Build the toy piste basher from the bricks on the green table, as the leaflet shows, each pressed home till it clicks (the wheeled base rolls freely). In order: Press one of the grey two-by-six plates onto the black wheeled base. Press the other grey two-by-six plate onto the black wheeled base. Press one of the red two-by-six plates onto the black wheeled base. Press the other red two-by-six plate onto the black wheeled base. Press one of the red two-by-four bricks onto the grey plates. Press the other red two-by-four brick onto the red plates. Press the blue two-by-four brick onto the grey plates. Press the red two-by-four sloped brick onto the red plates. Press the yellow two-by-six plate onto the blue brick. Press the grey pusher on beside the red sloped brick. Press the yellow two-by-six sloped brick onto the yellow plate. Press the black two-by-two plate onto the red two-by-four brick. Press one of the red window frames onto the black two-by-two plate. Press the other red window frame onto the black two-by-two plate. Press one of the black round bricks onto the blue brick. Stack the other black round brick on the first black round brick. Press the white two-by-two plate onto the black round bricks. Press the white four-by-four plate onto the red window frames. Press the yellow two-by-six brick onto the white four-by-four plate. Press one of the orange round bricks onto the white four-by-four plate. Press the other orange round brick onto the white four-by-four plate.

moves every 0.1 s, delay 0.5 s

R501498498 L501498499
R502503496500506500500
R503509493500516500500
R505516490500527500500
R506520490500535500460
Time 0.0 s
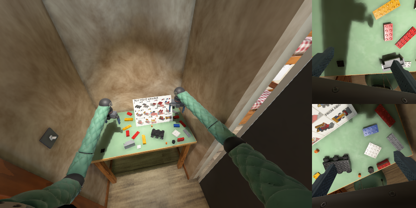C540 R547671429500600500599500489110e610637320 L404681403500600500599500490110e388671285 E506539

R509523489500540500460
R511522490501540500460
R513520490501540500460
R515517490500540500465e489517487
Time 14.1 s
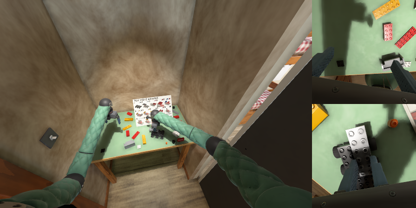C540 R498719412499600500520500598024e588643325 L405681403500600500599500490110e389671285 E506539

R501500500
R500501500
R501506500
R502511499
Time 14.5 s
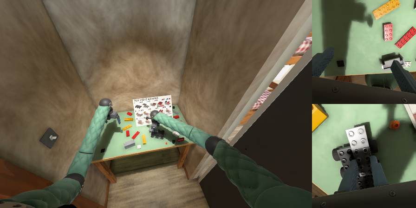C540 R497720412499600500520500598024e588642325 L405681403500600500599500490110e389671285 E506539

R503513499
R503514498
R502512499
R503510499
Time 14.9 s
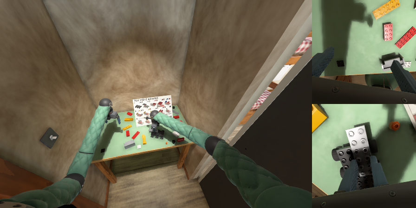C539 R497720413499600500520500598024e587643325 L405681403500600500599500490110e389671286 E506539

R503505498
R503500498
R502499499
hold
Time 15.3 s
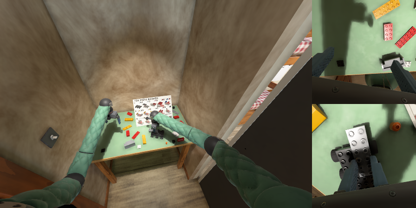C539 R497722414499600500520500598025e586643326 L405681404500600500599500490110e389671287 E506539

hold
hold
hold
hold
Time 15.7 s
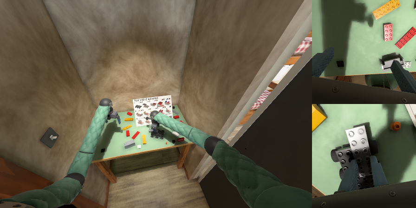C539 R497721413499600500520500598024e587643325 L405682404500600500599500490110e389671286 E506539

L510499507503493495500e501498507
L519500515506485490500e499497507
L523503518508477483500e496497502
L522506517508472478500e510506495
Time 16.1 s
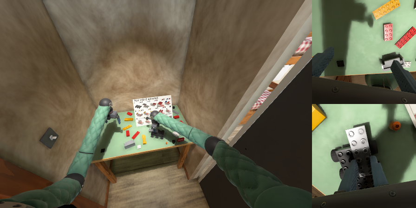C540 R497721413499600500520500598024e587643325 L405681403500600500599500490110e389671286 E506539

L518507513507470475500
L513505509506471474500
L506502504505472473500
L499499501504473472500
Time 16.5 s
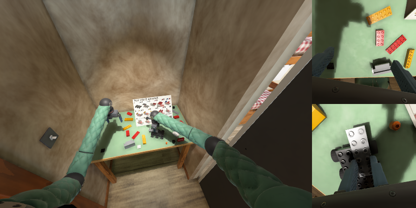C540 R497721413499600500520500598024e587643325 L409682407509599506600491503110e388671286 E506539

L494494498503474471500
L490490497502475471500
L489486496502477470500
L489484495501481471500
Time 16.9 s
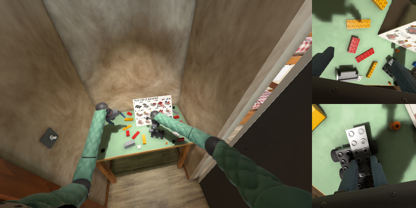C540 R497721413499600500520500598024e587643325 L415685413537589525580455540110e398677281 E506539

L489483495500485475500
L490484496500489481500
L495489498500495490500
hold
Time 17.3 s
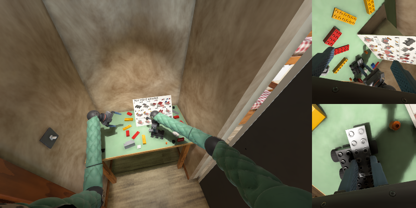C540 R497721413499600500520500598024e587643325 L411682412560564548528426562110e422685273 E506539

L500498499
hold
hold
hold
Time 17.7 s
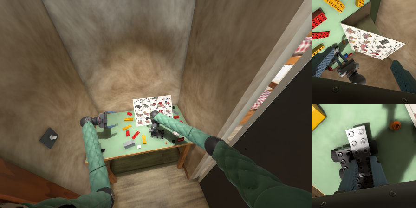C539 R497721413499600500520500598024e586643325 L407676411566546559497423564110e430686273 E506539

L502497498
L502496498
hold
hold
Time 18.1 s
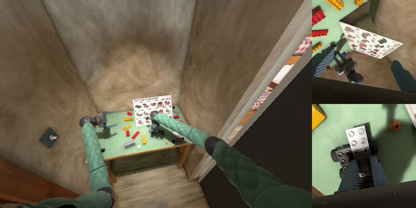C540 R497721413499600500520500598024e587643325 L407676411567546559497423564110e431686273 E506539

hold
R501498498500500500510
hold
hold
